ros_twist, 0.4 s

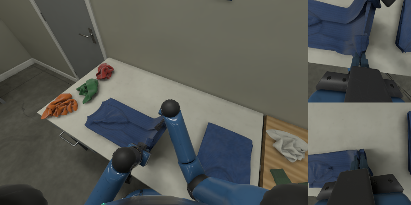R 514 -81 1008, 42 -7 -91, -44 -89 -13, 8. L 318 42 1007, 40 -23 -89, -49 -87 0, 7. Base. Head 0 52. Camera 105 0 1654, 62 0 -79, 0 -100 0

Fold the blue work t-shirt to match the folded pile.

right_twist: {linear: {x: 0.000, y: 0.000, z: 0.000}, angular: {x: 0.00, y: 0.00, z: 0.00}}
right_gripper: {position: 0.004}
left_twist: {linear: {x: 0.000, y: 0.000, z: 0.000}, angular: {x: 0.00, y: 0.00, z: 0.00}}
left_gripper: {position: 0.007}
cmd_vel: {linear: {x: 0.018, y: 0.032}, angular: {z: 0.000}}
head: {pan: 0.00, tilt: 0.00}
